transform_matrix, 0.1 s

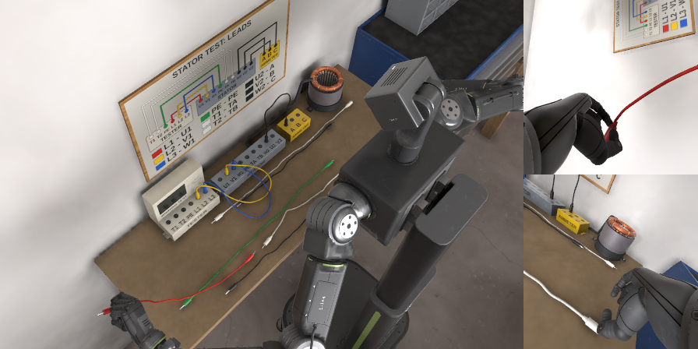R 293 -480 907, 2 19 -98, 100 5 3, 13, tips 14 22 90, 14 57 92, 6 37 62, -9 34 55, -18 33 49. L 312 685 1231, 84 48 -25, -51 56 -65, 2, tips 15 -29 90, 15 -48 92, 5 -38 52, -8 -36 47, -18 -35 42. Base. Camera -180 704 2383, 37 -38 -85, -72 -70 1
right matrix: -0.052 0.998 0.023 0.293 0.981 0.046 0.190 -0.480 0.188 0.032 -0.982 0.907; gripper: 0.013; thumb: 0.014 0.022 0.090; index: 0.014 0.057 0.092; middle: 0.006 0.037 0.062; ring: -0.009 0.034 0.055; little: -0.018 0.033 0.049
left matrix: 0.169 -0.510 0.843 0.312 -0.679 0.560 0.475 0.685 -0.715 -0.652 -0.252 1.231; gripper: 0.002; thumb: 0.015 -0.029 0.090; index: 0.015 -0.048 0.092; middle: 0.005 -0.038 0.052; ring: -0.008 -0.036 0.047; little: -0.018 -0.035 0.042
base: 0.000 0.000 0.000

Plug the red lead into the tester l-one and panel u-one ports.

right matrix: -0.075 0.995 0.062 0.313 0.989 0.066 0.130 -0.474 0.125 0.071 -0.990 0.924; thumb: 0.014 0.021 0.090; index: 0.015 0.058 0.091; ring: -0.009 0.034 0.056; little: -0.018 0.032 0.050
left matrix: 0.143 -0.346 0.927 0.313 -0.709 0.618 0.340 0.645 -0.690 -0.706 -0.157 1.275; gripper: 0.000; thumb: 0.016 -0.042 0.083; index: 0.018 -0.036 0.084; ring: -0.009 -0.036 0.047
